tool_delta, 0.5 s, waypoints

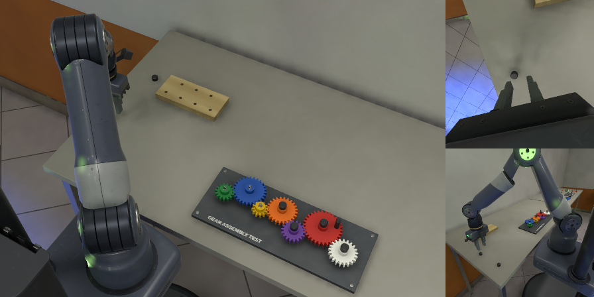R -308 1118 1040, 0 100 0, 93 0 -38, 32. Base. Camera 1177, 0 78 62, 100 0 0

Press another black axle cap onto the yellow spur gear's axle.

R503486522501501499500 B500500500
